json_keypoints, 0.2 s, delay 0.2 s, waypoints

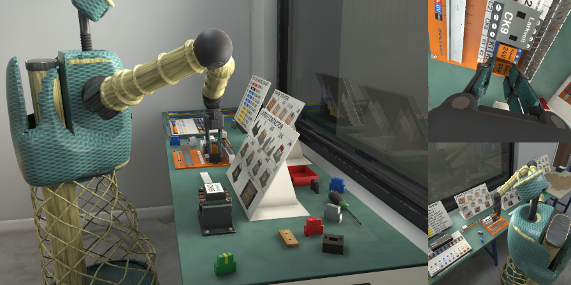R 500 -233 78, 1 0 -100, 96 -28 1, 28. Base. Camera -172 -1756 565, 39 88 -27, 91 -41 -3
{"arm": {"points": [499.5, -233.3, 197.5, 477.0, -226.6, 77.4, 523.4, -240.1, 77.6]}, "base": [0.0, 0.0, 0.000]}

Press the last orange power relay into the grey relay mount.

{"arm": {"points": [500.2, -233.6, 199.2, 470.0, -224.5, 79.0, 531.6, -242.4, 79.3]}, "base": [0.0, 0.0, -0.001]}
